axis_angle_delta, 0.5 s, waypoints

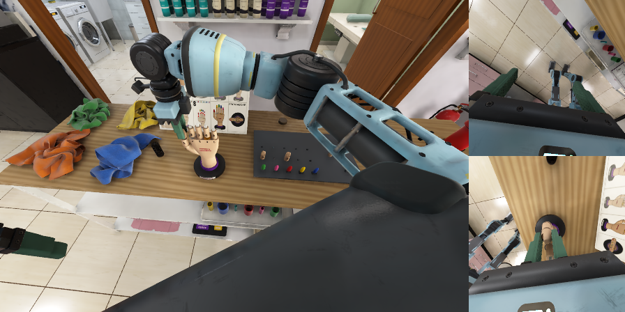R 579 -31 981, 0 -1 -100, 89 -45 0, 20. L 327 263 1033, 0 0 -100, 0 -100 0, 110. Base. Head -24 51. Camera 180 -31 1311, 57 -26 -78, -41 -91 0

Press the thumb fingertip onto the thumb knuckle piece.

right position: 0.0 0.0 -0.4; rotation: -0.24 0.97 0.02 0.4; gripper: 0.0
left position: 0.0 0.0 0.0
